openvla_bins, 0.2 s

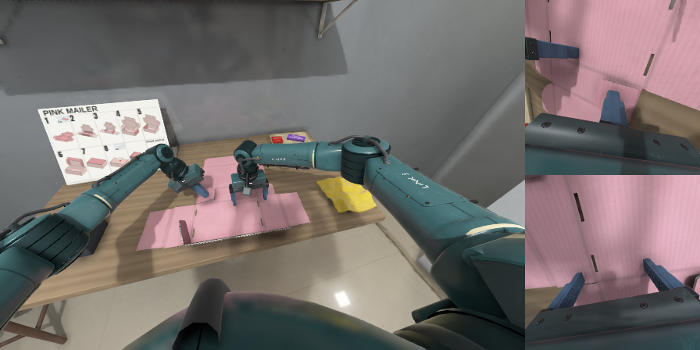R -47 91 657, 0 74 67, -97 16 -19, 105. L -217 71 660, 44 62 65, -88 44 18, 0. Base. Head -14 41. Camera 515, 0 -75 -66

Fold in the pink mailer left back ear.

128 128 128 128 128 128 243 128 127 120 127 123 133 44 128 128 128 128 128
